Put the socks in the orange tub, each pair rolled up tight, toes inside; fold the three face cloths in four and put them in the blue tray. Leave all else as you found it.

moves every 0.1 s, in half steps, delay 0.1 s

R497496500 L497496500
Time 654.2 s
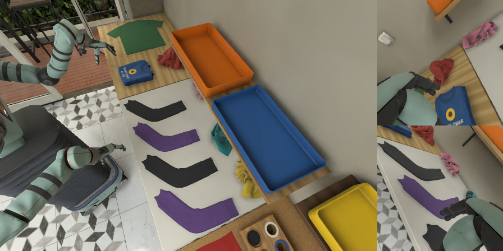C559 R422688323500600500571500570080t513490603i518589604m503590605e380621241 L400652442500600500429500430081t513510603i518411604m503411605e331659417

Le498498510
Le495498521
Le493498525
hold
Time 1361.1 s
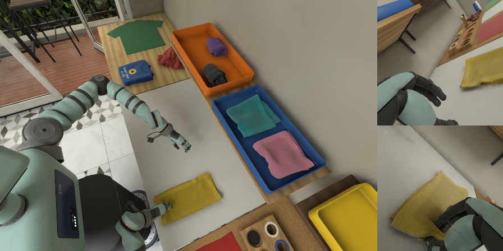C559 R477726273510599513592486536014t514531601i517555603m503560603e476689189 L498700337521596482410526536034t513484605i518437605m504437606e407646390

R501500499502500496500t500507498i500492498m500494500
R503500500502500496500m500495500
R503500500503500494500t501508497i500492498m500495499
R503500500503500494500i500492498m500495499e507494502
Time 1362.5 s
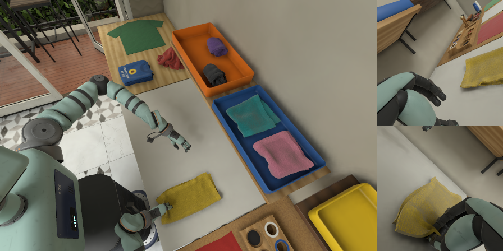C559 R479725274521596518590474535004t514534602i518550605m503551604e477688188 L498700337521596482410526536034t513484605i518437605m504437606e407646390

R501500501t501514494
R503500500t501515494
R503500500i500487495m500493498
hold
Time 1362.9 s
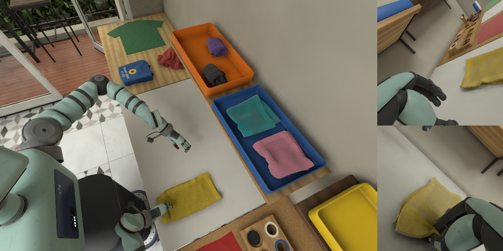C559 R480725274521596518590474535003t514534603i517550605m503550605e477688189 L498700337521596482410526536034t513484605i518437605m504437606e407646390

Rt501516493
Rm501493497
Ri499487495
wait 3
R501488501
R506476503500500503500
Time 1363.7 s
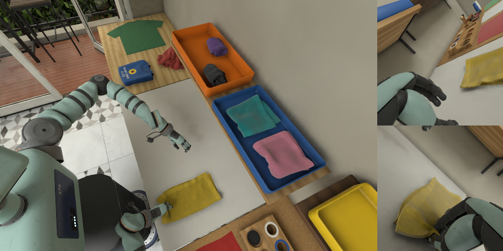C559 R480725275521596518590474535003t514534603i517549605m504550605e477688189 L498700337521596482410526536034t513484605i518437605m504437606e407646390

R508470503e511492506
R507468502499500501500e512492508
R506468503
R506468503499500501500
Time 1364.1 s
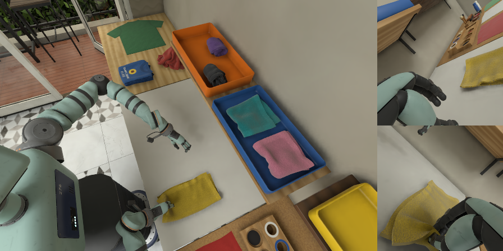C559 R482720275520597517590476535003t514534603i517549605m504549605e479687189 L498700337521596482410526536034t513484605i518437605m504437606e407646390

R510466505500500503500
R513466505498500504500
R515466505498500504500e515488511
R515466505498500504500e517486509
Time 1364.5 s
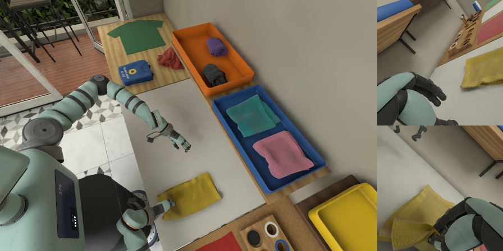C559 R484713276517597516591478536003t514534603i517549605m504549605e480686191 L498700337521596482410526536034t513484605i518437605m504437606e407646390

R514466503497500506500e514488512
R513468505497500506500i500487495
R507478502500500503500
hold
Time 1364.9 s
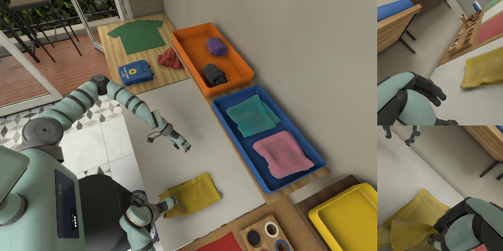C559 R487706278513598514592483536003t514534603i517549605m504549605e483684193 L498700337521596482410526536034t513484605i518437605m504437606e407646390

hold
R499498499
hold
R500496500
R510486505498500504500
R521478508495500510500
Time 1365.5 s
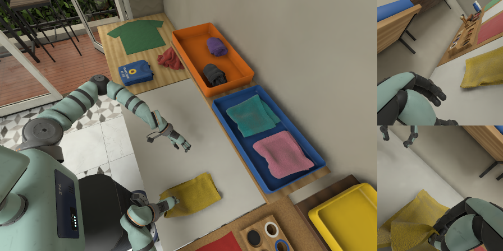C559 R488705278513598515592483536003t514534603i517549605m504549605e483684193 L498700337521596482410526536034t513484605i518437605m504437606e407646390

R525476510495500513500
R525474510497500511500
R525474510495500510500
R525476510495500510500
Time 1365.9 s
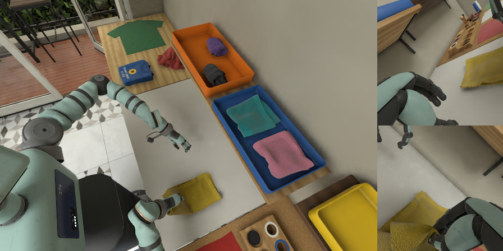C559 R493701280505599511593492536003t514534603i517549605m504549605e487681196 L498700337521596482410526536034t513484605i518437605m504437606e407646390

R528482510497500511500
R529490511495500513500
R532492511495500513500t502517493
R532494511495500513500
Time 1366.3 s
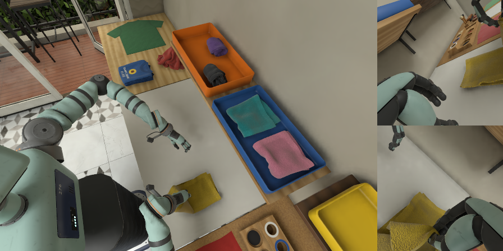C559 R499698282496600508593501536002t514534603i517549605m504549605e490677200 L498700337521596482410526536034t513484605i518437605m504437606e407646390

R531494510495500513500i500487495
R529494511497500511500
R529500511497500511500m500493497
R532506511495500513500t502518492
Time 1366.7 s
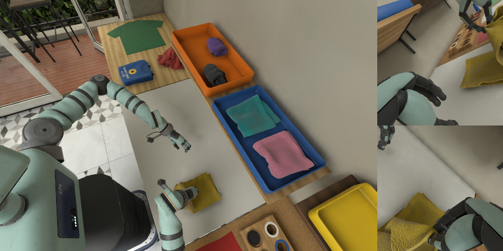C559 R506697285486599504592512536002t514533603i517548605m504549605e493673203 L498700337521596482410526536034t513484605i518437605m504437606e407646390

R532508511495500513500
R531508513495500513500
R531508513495500510500
R532510511495500510500
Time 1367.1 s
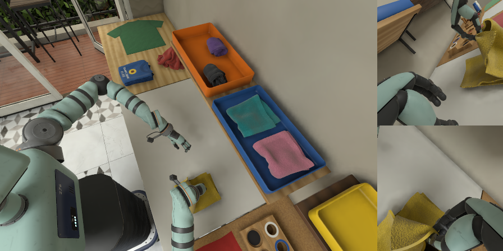C559 R513699288476597500591523536002t513533603i517548605m504548605e495671207 L498700337521596482410526536034t513484605i518437605m504437606e407646390

R528514510497500511500
R525518510497502511500
R525520510495502510500
R525522510495500510500
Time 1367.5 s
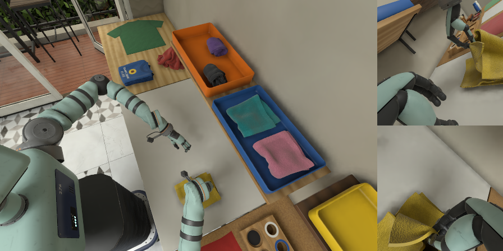C559 R520703290467594497588532534002t513533603i517548605m504548605e496670212 L498700337521596482410526536034t513484605i518437605m504437606e407646390

R525522507497500511500
R522520507498500510500i500487495
R513510505498500504500
hold
